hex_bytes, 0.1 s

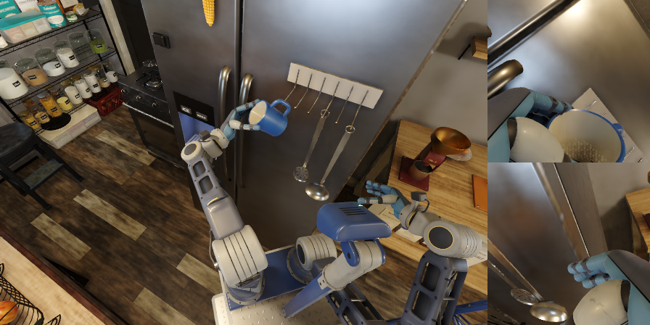R 373 569 359, -76 43 48, 62 28 73, 81, tips 13 -10 103, 18 89 104, 3 90 105, -11 90 102. L 55 451 543, 93 -34 -10, -3 20 -98, 74, tips 12 4 105, 18 -85 106, 3 -81 106, -12 -79 102. Camera 1900, 3 78 63, 100 -4 0

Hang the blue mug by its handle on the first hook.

80080080080080080000080080080080080080080080080080080080080080080080080080046680080080080080080080080080080E80A800
